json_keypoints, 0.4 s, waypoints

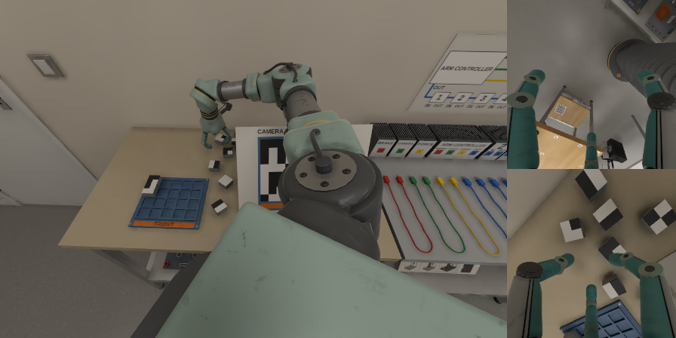R 496 -560 89, 10 -18 -98, -74 64 -19, 60, tips 0 -38 147, 33 19 146, -33 19 147. L 354 383 408, 0 0 -100, 0 -100 0, 142, tips 0 82 147, 71 -41 147, -71 -41 147. Base. Head -62 50. Camera 62 -68 670, 30 -56 -77, -88 -48 0
{"right": {"points": [484.6, -538.2, 206.5, 526.2, -585.5, 96.7, 466.6, -533.8, 81.3], "thumb": [0.0, -37.8, 146.6], "index": [33.3, 19.2, 146.4], "middle": [-33.2, 19.0, 146.7]}, "left": {"points": [353.8, 382.8, 527.8, 353.5, 301.6, 407.9, 353.5, 463.7, 407.7], "thumb": [0.0, 82.0, 146.6], "index": [71.1, -41.1, 146.5], "middle": [-71.1, -41.0, 146.5]}, "base": [0.0, 0.0, 0.000], "head": [-1.074, 0.874]}

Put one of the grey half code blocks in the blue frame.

{"right": {"points": [440.1, -610.3, 183.7, 480.2, -686.1, 90.4, 445.4, -620.8, 57.6], "thumb": [0.0, -37.6, 146.4], "index": [33.1, 19.2, 146.3], "middle": [-33.4, 19.0, 146.6]}, "left": {"points": [354.1, 382.5, 527.8, 353.9, 301.3, 407.9, 353.9, 463.4, 407.7]}, "base": [0.1, 0.0, 0.000]}
